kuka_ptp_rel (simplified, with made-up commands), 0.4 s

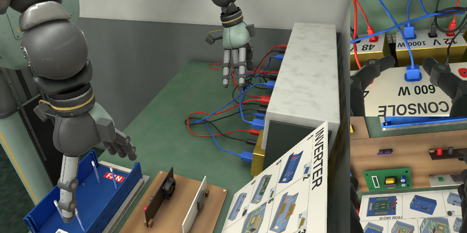R joints 124 50 -125 117 -74 16 62, 474 -281 215, 0 0 -100, 0 100 0, 126, tips 0 -75 145, 23 74 147, 0 74 147, -23 74 147. L joints 109 44 -114 103 -69 -6 50, 608 259 188, 31 4 -95, 11 99 8, 34, tips 0 27 145, 23 -102 130, 0 -25 146, -23 -98 133. Torso joints 775. Base. Camera 759 -521 567, -38 73 -57, 91 42 -7

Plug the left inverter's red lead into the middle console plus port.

R: PTP_REL {A1 -0.08, A2 -0.02, A3 -0.03, A4 -0.01, A5 0.07, A6 -0.08, A7 0.02}
L: PTP_REL {A1 1.26, A2 11.17, A3 -1.70, A4 -2.85, A5 1.06, A6 2.26, A7 -14.38}
L: GRIP(34.6)
